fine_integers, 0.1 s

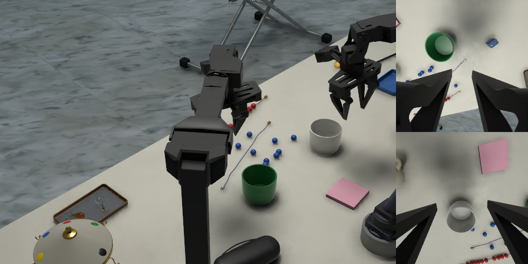R 234 -144 168, -4 0 -100, -4 100 1, 66. L 324 177 213, 3 -6 -100, 35 94 -4, 26. Camera -512 868 1047, 64 -47 -61, -62 -79 -5
23432,-14396,16827,590,-30962,-78,6600,32356,17731,21296,5533,30557,-806,2600

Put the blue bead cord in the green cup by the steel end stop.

21702,-17546,17026,580,-30978,-117,6600,32527,17668,18820,7379,29796,-1077,2600
